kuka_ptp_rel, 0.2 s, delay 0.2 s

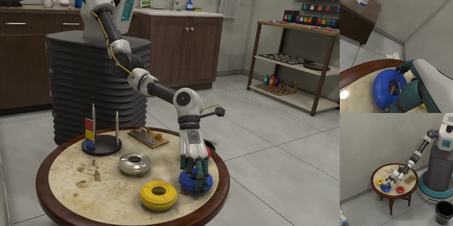R joints 50 22 44 -13 -56 56, 620 -539 538, 1 -2 -100, 50 -86 2, 92, tips 15 -6 125, 24 101 125, 6 101 126, -10 41 63, -21 39 58. Torso joints 138. Base. Camera 753 -1260 1030, -28 88 -38, 94 32 6

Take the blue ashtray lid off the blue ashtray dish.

PTP_REL {A1 -3.12, A2 0.69, A3 7.76, A4 1.39, A5 -4.94, A6 -0.36}
GRIP(76.7)
SET_ring({ring_x 0.0, ring_y 0.0, ring_z -1.2})
SET_little({little_x 0.3, little_y 0.0, little_z -0.9})
